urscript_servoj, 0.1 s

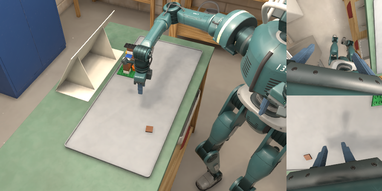R joints 45 78 -53 111 -102 86 78, 385 -395 105, 1 -1 -100, -73 -68 0, 41. L joints -19 133 56 121 -41 90 -120, 296 192 404, 0 0 -100, 0 -100 0, 110. Torso joints 452. Base. Camera 908 391 1089, -38 -56 -74, -83 56 0
servoj([0.7847, 1.3569, -0.9334, 1.9388, -1.7767, 1.4967, 1.3603]) # right
rq_move(161) # right
servoj([-0.3318, 2.3197, 0.9843, 2.1135, -0.7144, 1.5774, -2.0975]) # left
rq_move(0) # left
set_torso([0.452])
set_base([0.000, 0.000, 0.0000])

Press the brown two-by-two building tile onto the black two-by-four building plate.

servoj([0.8018, 1.1996, -0.9551, 1.9273, -1.8633, 1.5429, 1.4428]) # right
set_base([0.000, 0.000, 0.0001])
